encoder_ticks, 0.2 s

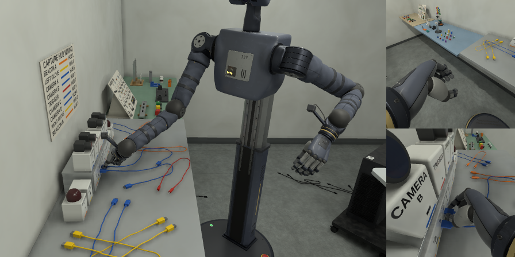R joints 30 2 -5 47 -43 -92 163, 551 -381 44, 40 -46 -80, -78 -62 -4, 0, tips 13 37 123, 15 64 126, 6 40 64, -10 38 59, -20 38 54. L joints -65 28 47 137 73 -44 18, 263 372 241, 19 -49 -85, -93 -36 0, 30, tips 15 -24 124, 21 -69 125, 4 -69 125, -12 -70 122, -27 -72 109. Torso joints 908. Base. Camera 1240 690 776, -71 -58 -40, -65 76 5
2392,2066,1990,2580,1562,1001,3898,0,13,37,123,15,64,126,6,40,64,-10,38,59,-20,38,54,1313,2371,2587,3608,2880,1546,2253,30,15,-24,124,21,-69,125,4,-69,125,-12,-70,122,-27,-72,109,908,0,0,2048

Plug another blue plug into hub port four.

2407,2068,1991,2553,1563,1019,3905,0,19,57,116,20,38,116,5,40,64,-10,38,58,-19,38,54,1318,2375,2583,3609,2869,1542,2265,30,15,-24,124,21,-69,126,4,-69,125,-12,-70,122,-27,-72,109,907,0,0,2048
